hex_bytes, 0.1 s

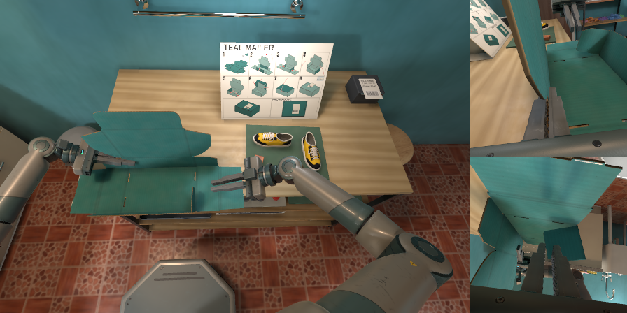R -35 745 268, -88 47 -3, 4 0 -100, 12. L -338 774 368, 94 35 3, 4 -2 -100, 2. Base. Camera 830, 4 89 45, 100 -4 0

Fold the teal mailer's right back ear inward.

86A6FF78F7FA7EB7F6F01800800800800800800FDB800800800
